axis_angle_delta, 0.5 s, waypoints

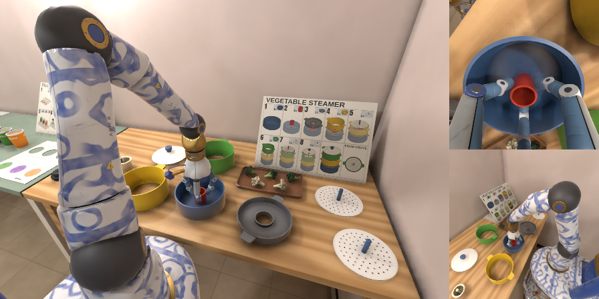R 407 14 41, -1 0 -100, 94 34 -1, 40, tips 0 -29 146, 23 14 146, -25 14 147. Base. Camera -88 -261 540, 81 29 -51, 32 -95 -3

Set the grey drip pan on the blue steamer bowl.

position: 0.0 0.0 1.0; gripper: 5.8; thumb: 0.0 -0.8 0.0; index: 0.8 0.4 0.0; middle: -0.8 0.4 0.0
base: 0.0 0.0 0.0
